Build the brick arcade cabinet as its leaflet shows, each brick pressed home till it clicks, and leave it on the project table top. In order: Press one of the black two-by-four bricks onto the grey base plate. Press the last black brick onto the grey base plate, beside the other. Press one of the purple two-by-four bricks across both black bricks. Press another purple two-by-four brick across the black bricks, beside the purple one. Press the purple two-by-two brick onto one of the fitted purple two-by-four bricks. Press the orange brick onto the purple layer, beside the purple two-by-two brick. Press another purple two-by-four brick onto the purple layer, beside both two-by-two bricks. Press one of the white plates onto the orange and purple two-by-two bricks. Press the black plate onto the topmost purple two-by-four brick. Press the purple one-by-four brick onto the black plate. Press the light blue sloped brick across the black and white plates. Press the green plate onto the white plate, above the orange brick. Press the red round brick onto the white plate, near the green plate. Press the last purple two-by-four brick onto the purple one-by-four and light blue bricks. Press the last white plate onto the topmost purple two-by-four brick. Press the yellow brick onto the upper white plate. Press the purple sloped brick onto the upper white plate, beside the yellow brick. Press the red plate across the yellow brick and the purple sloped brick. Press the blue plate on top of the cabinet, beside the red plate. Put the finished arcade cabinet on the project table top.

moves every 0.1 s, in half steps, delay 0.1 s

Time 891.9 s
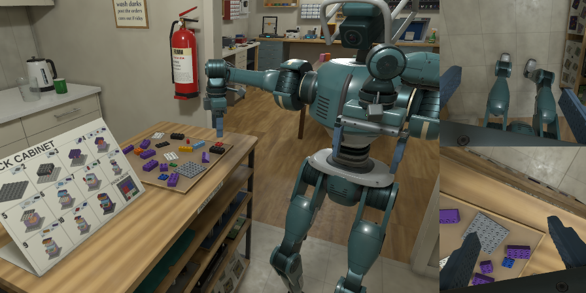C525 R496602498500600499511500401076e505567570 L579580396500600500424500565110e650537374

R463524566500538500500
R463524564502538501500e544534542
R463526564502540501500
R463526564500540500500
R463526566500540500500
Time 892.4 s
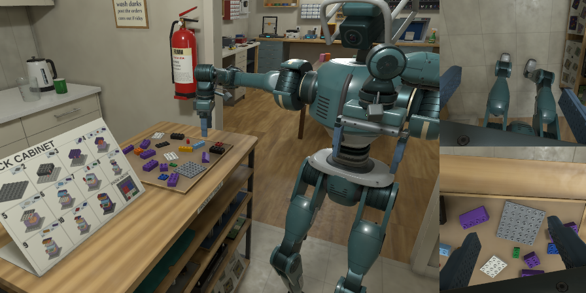C525 R486609515500600499475499403076e517574581 L579580396500600500424500565110e650537374

R463526564502538501500
R463526564502538501500
R463526564502540501500
R463526566500540500500
R463526566499538502500
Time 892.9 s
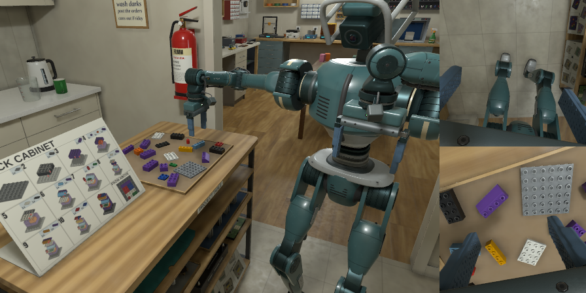C525 R477616532500600500443500418076e525577587 L579580396500600500424500565110e650537374

R463524564501538503500
R463526564502540501500
R463526564502540501500
R463526566500538500500
R464526567500538500500e509504504
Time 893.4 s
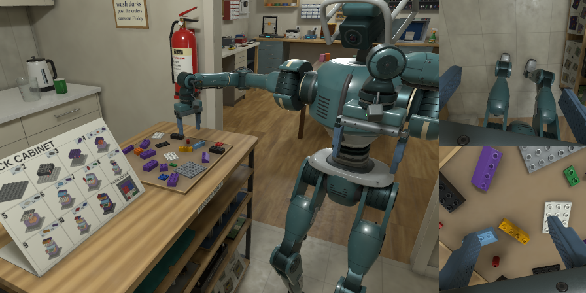C525 R467623549500600500418500443076e530577589 L579580396500600500424500565110e650537374

R465526565502540501500e503510499
R463526564502540501500
R462526564501538503500
R463526566499538502500
R463524566499538502500e487502494
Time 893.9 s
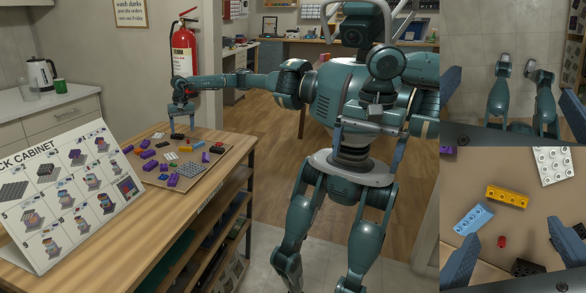C525 R457630566500600500403500475076e529577589 L579580396500600500424500565110e650537374

R463526566502540501500e480502490
R463526566502540501500e475500488
R463526564502538501500e476496486
R466526559502536501500e475496483
R469526554502534501500
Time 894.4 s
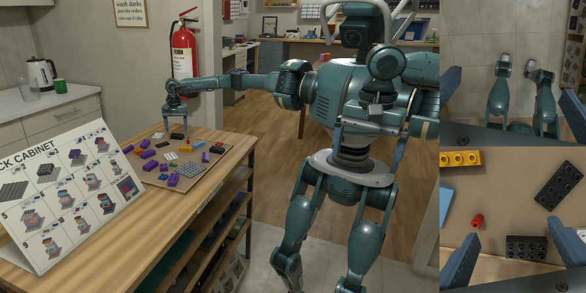C525 R448637583500600500400500509076e523577585 L579580396500600500424500565110e650537374

R479524538499526502500
R488518521499516502500
R496510509
hold
hold
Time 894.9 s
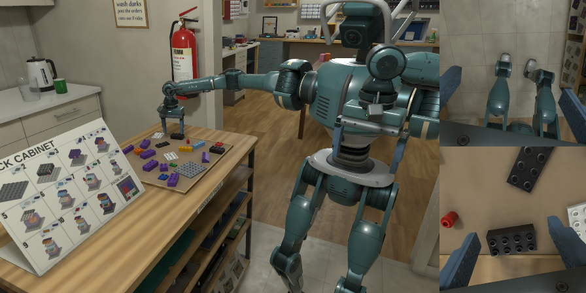C525 R445641589500600500403500523076e519576583 L579580396500600500424500565110e650537374

hold
R513500524500506500500
R525502544500512500500
R523514538
R507526513
R499534502e494514495
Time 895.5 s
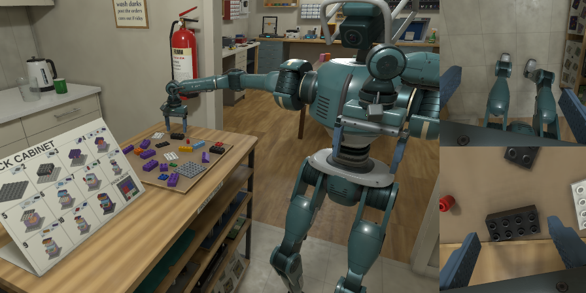C525 R448642595499600500404500528076e522577585 L579580396500600500424500565110e650537374

R498532499e494512495
R500524500
R500514500
R500506500
hold
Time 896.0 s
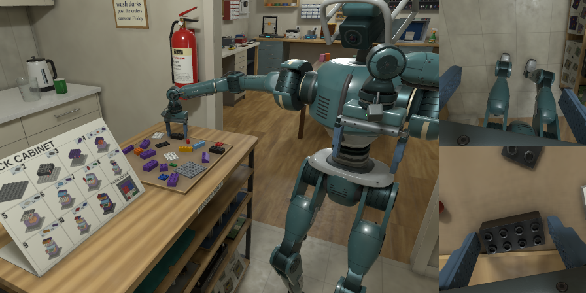C525 R448649595500600500404500528076e521579584 L579580396500600500424500565110e650537374

hold
R500500500500500500460
R500500500500500500460
R500500500500500500460
R500500500500500500460
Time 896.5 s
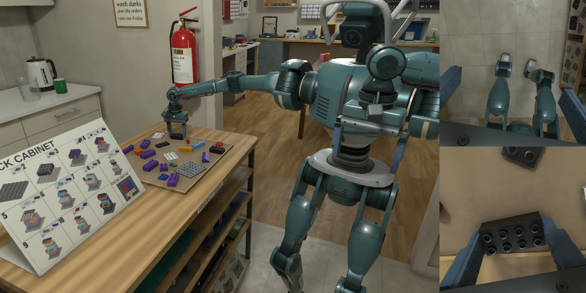C525 R448649595500600500404500528063e521579584 L579580396500600500424500565110e650537374

R500500500500500500490
R500500500500500500490
R500500500500500500490
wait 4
R502484496500498500500
R504466488500492500500
R511458465500482500500
R517464439500474500500
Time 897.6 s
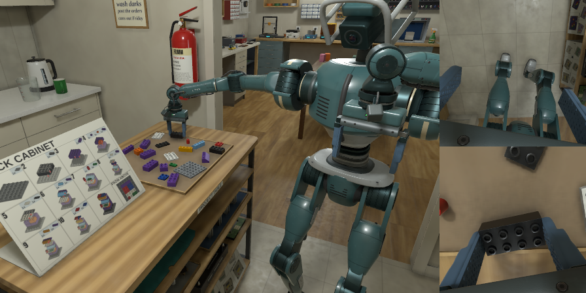C525 R449644593499600500403499524062e524578586 L579580396500600500424500565110e650537374

R523476418501466498500e529504514
R528488404499462497500e520506510
R530496399498462499500e514504507
R530500399498462499500e507500504
R531500397498460499500
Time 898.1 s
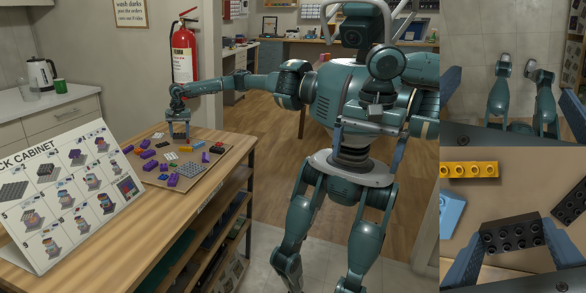C525 R455640571499600500400499493062e529578589 L579580396500600500424500565110e650537374

R529500396498460499500
R528500398498460499500e484498492
R530500399498462499500e480496490
R530498399500462500500e470496483
R531500397501460498500e465488480
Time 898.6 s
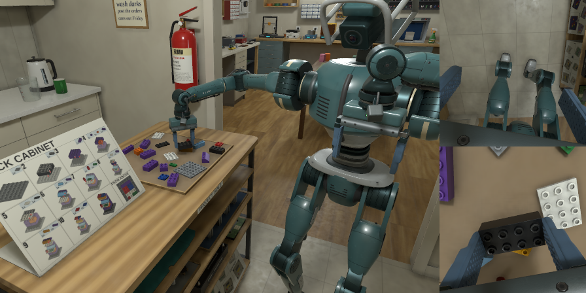C525 R463640544499600500409499458062e524577586 L579580396500600500424500565110e650537374

R529500396498460499500e459484475
R529500401498462499500e453484468
R528502404498464499500e453482465
R525506414500466500500e453480463
R517512439500474500500e467486472
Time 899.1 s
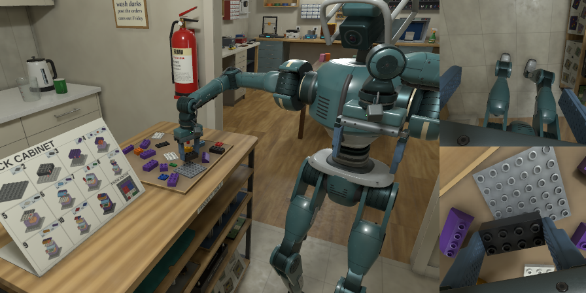C525 R471640518500600500429500430062e512572578 L579580396500600500424500565110e650537374

R512516468500484500500
R504510487
R502504496498498499500
hold
hold
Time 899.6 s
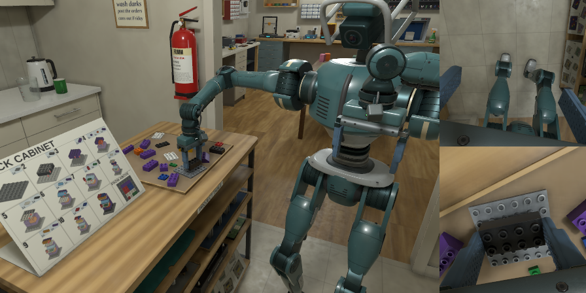C525 R473642512500600500437499423062e510571576 L579580396500600500424500565110e650537374

R499508502502500501500
R499514502
R500516500
R500512500499500502500
R500510500
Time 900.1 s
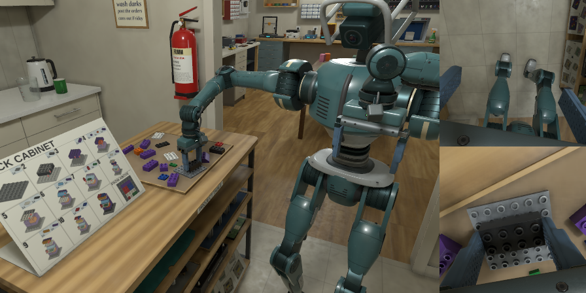C525 R473645512499600500437500423062e509571575 L579580396500600500424500565110e650537374

R500510500
R500516500
R500522500
R500530500
R500534500
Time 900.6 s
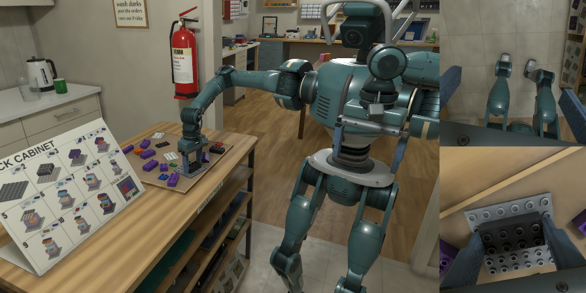C525 R473647512498600500437499423062e509570574 L579580396499600500424500565110e650537374

R499534502
hold
hold
hold
R500518500
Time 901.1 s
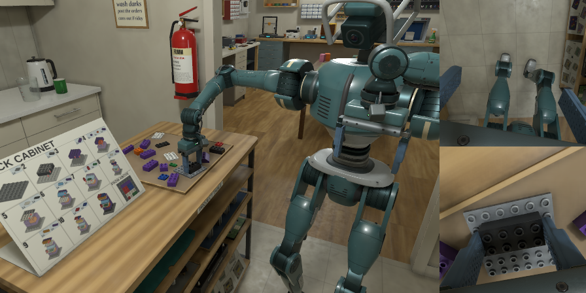C525 R473647512498600500437499423062e508570574 L580580396499600500424499565110e650537374

R500506500501500498511
R500502500
hold
hold
R500496500
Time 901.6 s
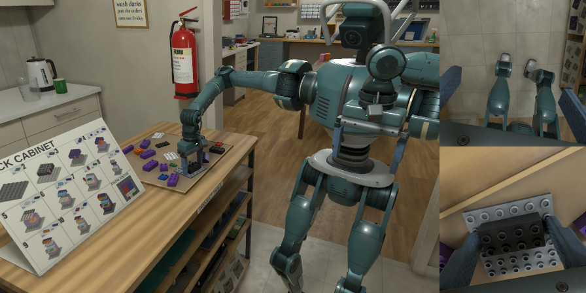C525 R473647512499600501437500423073e508571574 L579580396500600500424500565110e650537374

R499482502
R502464505
R511458514500510500500
R516460526500522500503
R519472534500532500500
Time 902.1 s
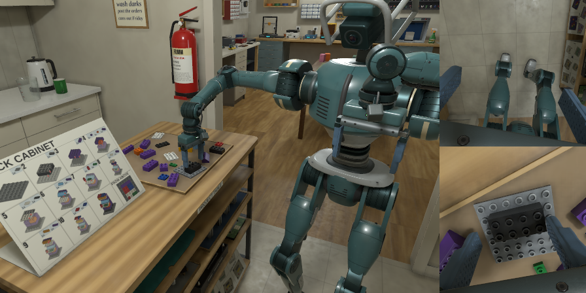C525 R475639515499600501431500428076e513572578 L579580396500600500424500565110e650537374

R522484538500536500500
R524492541500538500500
R524498541500538500500
R524502541500538500500
R524502541500538500500
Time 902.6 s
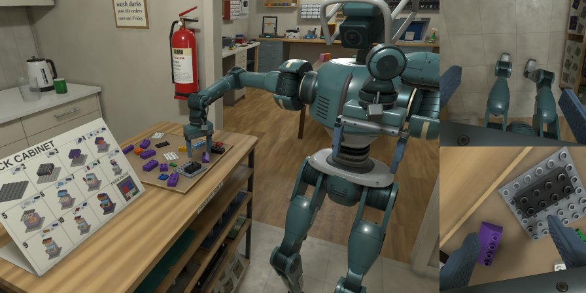C525 R481637525499600500411499455076e524575586 L579580396500600500424500565110e650537374

R524502541500538500500
R524504541498538499500
R524504541498538499500e550514521
R522504540500538500500e549516518
R524502541501538498500e547514514
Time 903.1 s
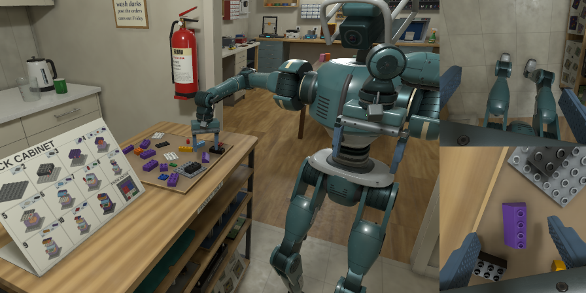C525 R487638536499600500401499488076e537578592 L579580396500600500424500565110e650537374

R524504541501538498500
R524504541500538500500
R524504541500538500500
R524504541500538500500e553508511
R523506538500536500500e550512507
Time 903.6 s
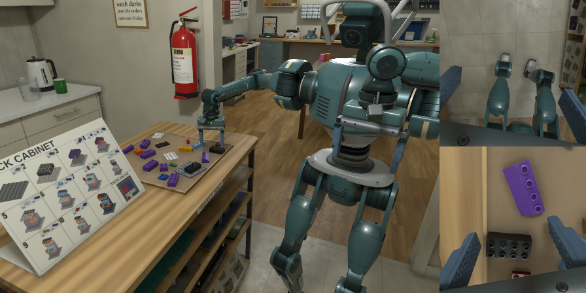C525 R493639547500600500402500522076e550579596 L579580396500600500424500565110e650537374

R522506538500536500500
R519508534500532500500
R514510525500524500500
R509510513500516500500e514490503
hold
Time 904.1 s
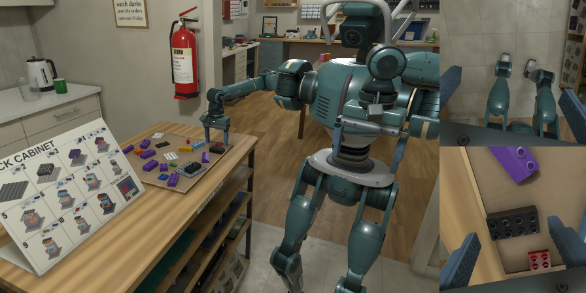C525 R497641554499600499411500546076e559580597 L579580396500600500424500565110e650537374

hold
R500500500
hold
R500502500
R499514502e495486502
R499524502e489472504
R499530502e487476503
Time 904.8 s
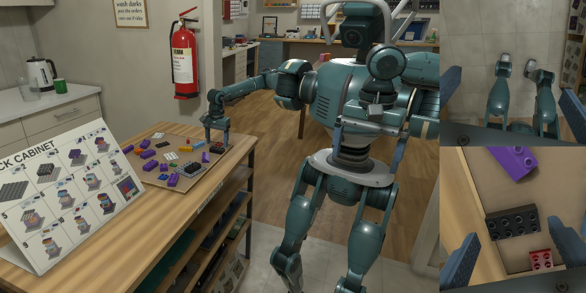C525 R497643555500600500411500546076e558576598 L579580396500600500424500565110e650537374

R500528500e487482500
R500524500e488482501
R500516500e489486499
Re494494499
hold
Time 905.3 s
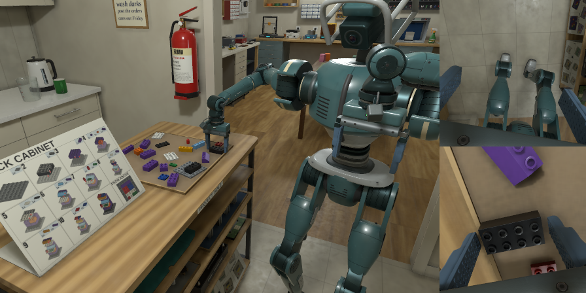C525 R497649555500600500411500546076e555573598 L579580396500600500424500565110e650537374

hold
R500500500500500500460
R500500500500500500460
R500500500500500500460
R500500500500500500460
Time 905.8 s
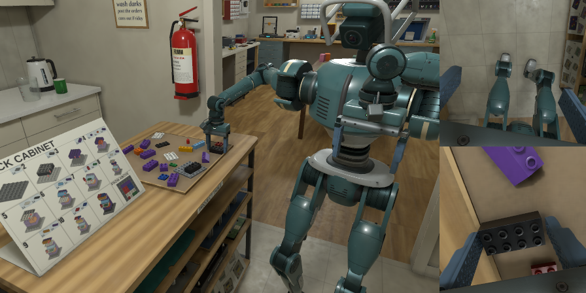C525 R497649555500600500411500546063e555573598 L579580396500600500424500565110e650537374

R500500500500500500490
R500500500500500500490
R500500500500500500490
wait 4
R498486499500504500500
R497472496500510500500
R494468490500522500500
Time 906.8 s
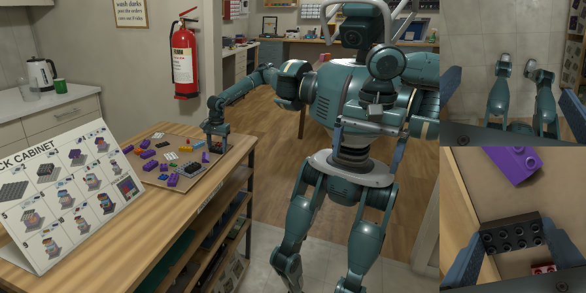C525 R497647554499600499412500548062e556572598 L579580396500600500424500565110e650537374

R487470485500532500500
R480476477500538500500e475506496
R478480473500540500500e468514493
R476486472500538500500
R476490472500538500500
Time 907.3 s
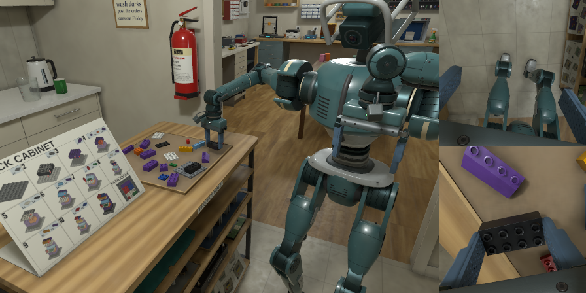C525 R493640549500600500431500572062e549574597 L579580396500600500424500565110e650537374

R475494470500540500500
R475494470500540500500
R475496470500538500500e458508486
R475496470500538500500e463508488
R473498469499540502500e461506485
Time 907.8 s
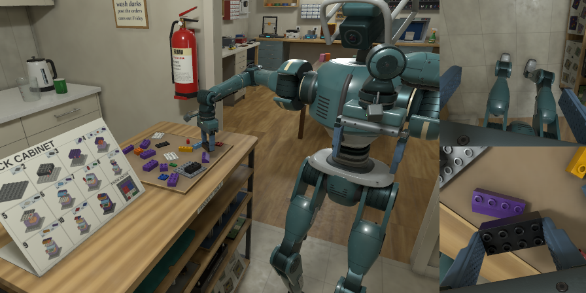C525 R486638541500600500460500592062e539575594 L579580396500600500424500565110e650537374

R475498470500540500500e461500485
R475496470500540500500e460502482
R475496470500538500500
R475498470500538500500
R475498470499540502500
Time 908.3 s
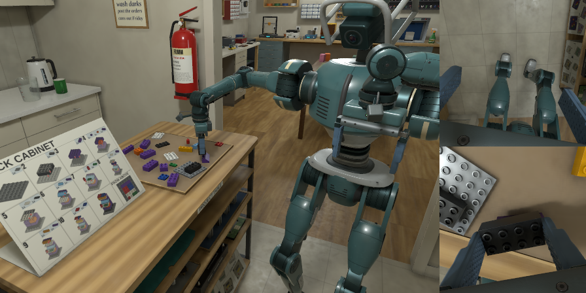C525 R480638533500600500495500600062e528574589 L579580396500600500424500565110e650537374

R475496470499540502500
R475496470500540500500
R475498470500540500500
R473498469500540500500
R475500470500538500500
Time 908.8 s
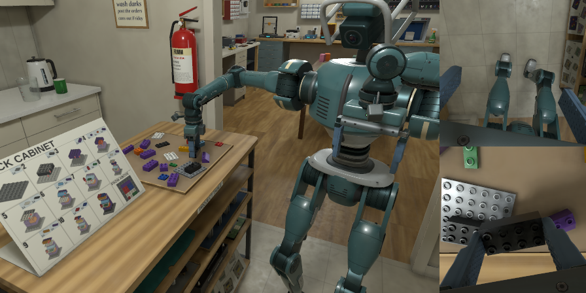C525 R473637525499600500531501595062e519572583 L579580396500600500424500565110e650537374

R475500470500538500500
R477504471499536502500
R479506474499534502500
R487510482500526500500
R492510489500516500500
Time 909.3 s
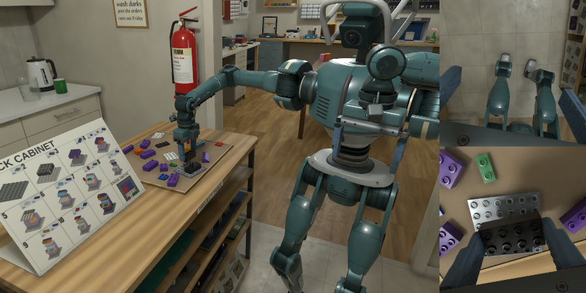C525 R467638518499600499560501580062e512570577 L579580396500600500424500565110e650537374

R496508496
hold
hold
hold
R502514501
R502526501502500501500
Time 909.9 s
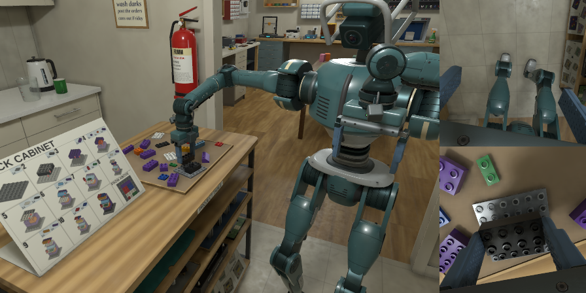C525 R466639517499600499563501577062e511570577 L579580396500600500424500565110e650537374

R502530501
R501526498
R500518500
R500512500
R500514500
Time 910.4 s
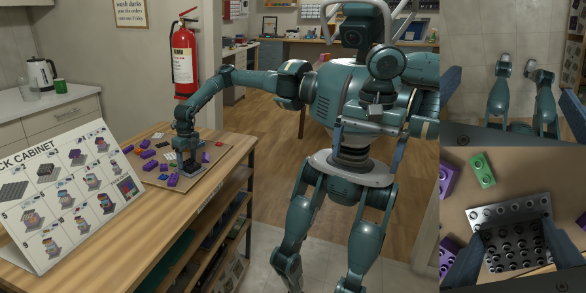C525 R467646517499600500563501577062e510569575 L579580396500600500424500565110e650537374

R500522500
R499528502
R499534502
R499532502
hold
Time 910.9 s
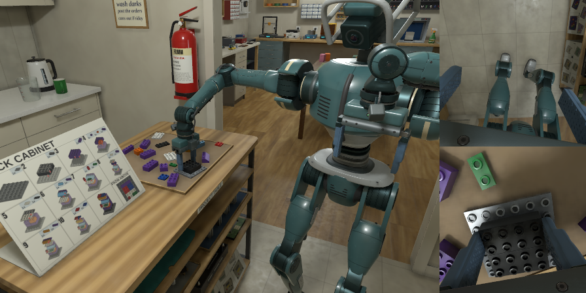C525 R467647517498600500563501577062e509569575 L579580396499600500424499565110e650537374

hold
R499518502
R500506500501500498511
R500504500e504506502
R500502500
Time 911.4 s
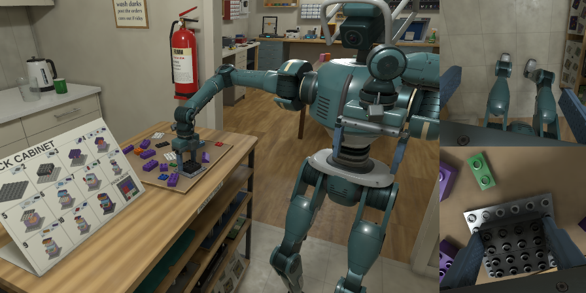C525 R467647517499600500563500577072e509570575 L579580396500600500424500565110e650537374

hold
R500496500
R500486500
R500472500
R500460500
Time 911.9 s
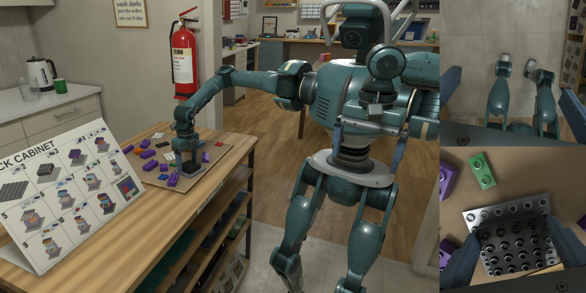C525 R467644517499600500563500577073e510570576 L579580396500600500424500565110e650537374

R500454500
R498456499
R500464500
R500480500
hold
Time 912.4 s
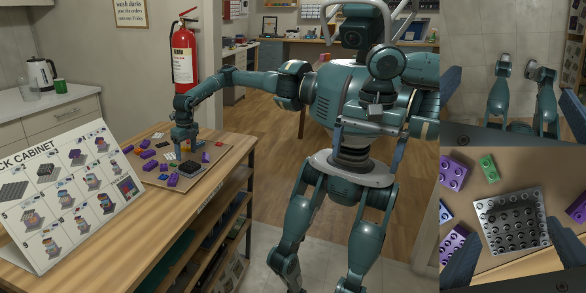C525 R467635517499600500563500577073e511570577 L579580396500600500424500565110e650537374

hold
hold
B501498500
B504493500
B509484500
B513476500
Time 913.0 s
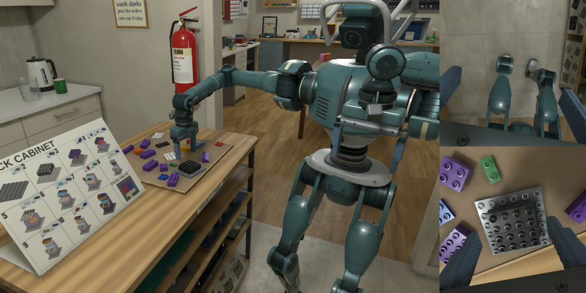C525 R465634517499600500563500577073e508570578 L577580397499600500424500565110e647537375

B516471500
B517468501
B517468501
B516470500
B514474500
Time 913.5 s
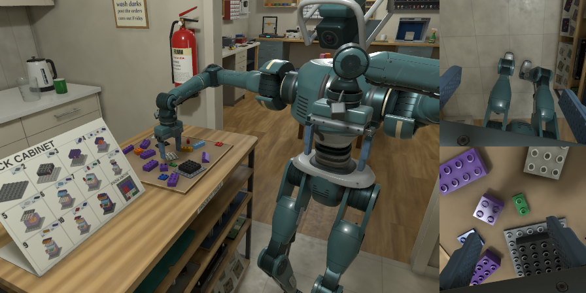C525 R448635521499600500563500578073e490570581 L560580400500600500424500565110e629537379

B511481500
B506489500
hold
hold
hold
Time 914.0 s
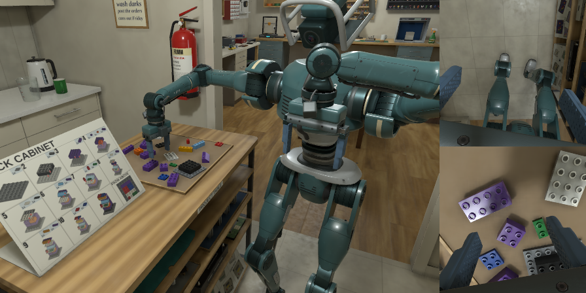C525 R440635523499600500563500578073e484570583 L552580402500600500424500565110e623537380

hold
hold
hold
hold
R495500511500506500500
R487500527500514500471
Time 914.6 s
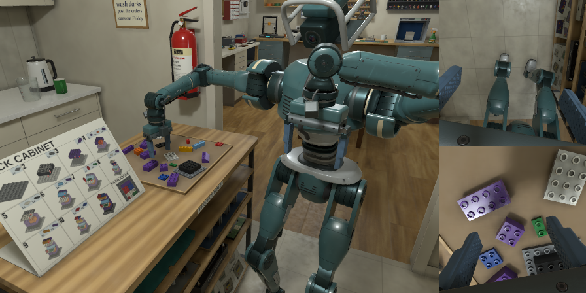C525 R440635523499600500563500577073e484570583 L552580402500600500424500565110e623537380

R477502547500524500500
R471502559500532500500
R465502565500536500500
R464502567500536500500
R464502567500536500500
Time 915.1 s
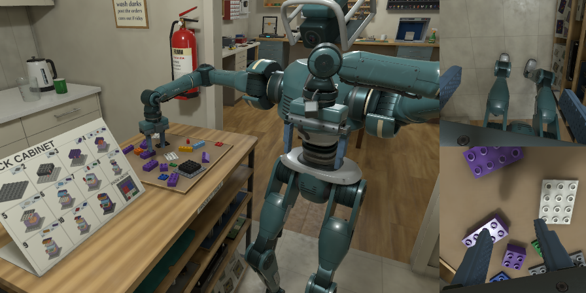C525 R433635536500600500581500559044e488571586 L552580402500600500424500565110e623537380

R466502568500536500500e512508508
R466502568500536500500e510506507
R464500567499536502500e504502504
R464502567500536500500e502500501
R464502567502536501500e499506497
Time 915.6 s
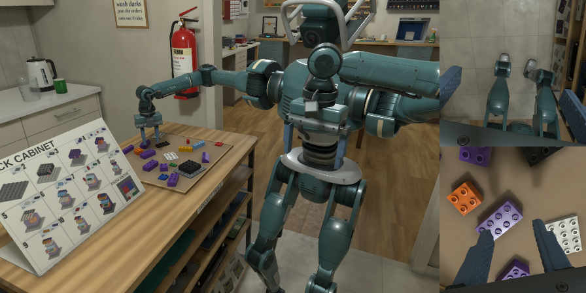C525 R423635554500600499596500530044e490572588 L552580402500600500424500565110e623538380

R464502567502536501500
R465506565500536500500
R470514561500534500500
R472520551500530500500
R483522534502522501500
